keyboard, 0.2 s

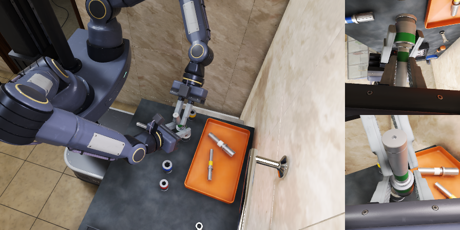R 37 734 434, 69 44 58, 69 -15 -71, 35. L 27 689 436, -30 61 -74, 84 -19 -51, 18. Camera 844, 0 83 55, 100 0 0

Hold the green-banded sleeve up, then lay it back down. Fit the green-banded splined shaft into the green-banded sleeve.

R> x35 L> a2 r6 s1 x17
